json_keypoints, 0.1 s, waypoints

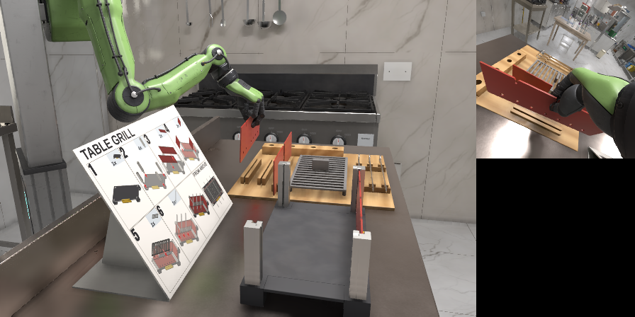R 453 -311 1045, 10 10 -99, 70 -72 0, 0, tips 15 40 124, 25 52 126, 7 53 125, -10 41 57. Base. Camera -216 -1352 1318, 49 82 -30, 86 -52 -2
{"arm": {"points": [441.7, -322.8, 1164.0, 446.3, -304.0, 1045.1, 460.2, -318.4, 1045.1], "thumb": [15.2, 39.9, 123.8], "index": [25.1, 51.9, 125.5], "middle": [7.2, 52.7, 124.9], "ring": [-9.8, 41.2, 56.7]}, "base": [0.0, 0.0, 0.000]}

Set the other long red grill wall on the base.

{"arm": {"points": [441.0, -322.2, 1165.2, 445.7, -303.1, 1046.4, 459.6, -317.5, 1046.3], "thumb": [17.1, 64.1, 112.9], "index": [21.5, 41.6, 121.1], "middle": [5.6, 42.6, 119.3], "ring": [-9.8, 40.7, 57.6]}}
